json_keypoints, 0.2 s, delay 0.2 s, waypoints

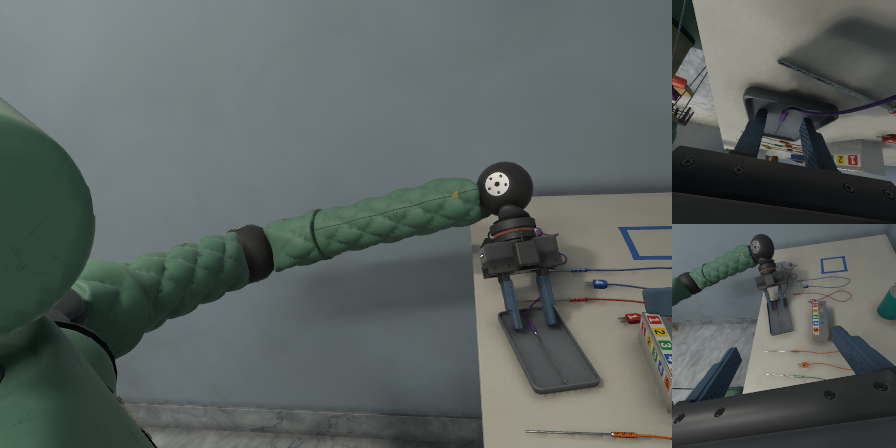R 570 -241 296, 44 68 -59, 84 -54 1, 110. L 711 50 20, -35 -58 -73, 86 -52 0, 40. Camera 116 -390 608, 46 75 -48, 81 -58 -12
{"right": {"points": [517.2, -322.0, 367.1, 514.7, -205.7, 295.8, 624.4, -275.4, 296.7]}, "left": {"points": [753.1, 120.5, 107.4, 736.6, 34.9, 19.6, 684.9, 66.1, 19.6]}}

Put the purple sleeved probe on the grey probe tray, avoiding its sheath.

{"right": {"points": [517.5, -322.6, 367.2, 515.1, -206.3, 295.8, 624.8, -276.1, 296.9]}, "left": {"points": [761.1, 133.1, 153.7, 744.2, 47.5, 65.9, 692.8, 79.3, 65.7]}}
